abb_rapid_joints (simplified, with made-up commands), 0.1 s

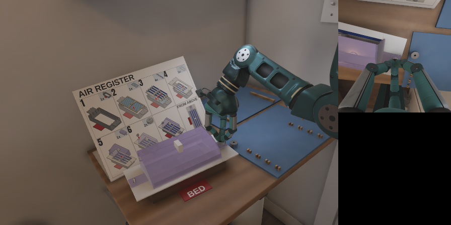R joints -4 -6 111 40 -91 113, 357 95 85, 0 4 -100, -22 -97 -4, 0, tips 0 -8 153, 7 4 152, -7 4 152. Torso joints 804. Base. Camera -157 422 525, 83 -27 -49, -37 -92 -12
MoveAbsJ [-3.8,-5.6,111.2,40.3,-91.0,113.0], v10, fine, tool0;
g_MoveTo 0.0;
Set_thumb [0.0,-7.6,152.9];
Set_index [6.6,3.8,152.4];
Set_middle [-6.7,3.9,152.4];
Set_torso [803.7];
Set_base [0.0,0.0,0.0];

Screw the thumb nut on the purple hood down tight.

MoveAbsJ [-7.8,-10.7,114.5,28.7,-73.2,138.3], v500, fine, tool0;
g_MoveTo 1.9;
Set_thumb [0.0,9.4,142.9];
Set_index [-14.4,-7.7,137.4];
Set_middle [14.3,-8.6,137.4];
Set_torso [802.7];
Set_base [0.2,0.0,0.0];
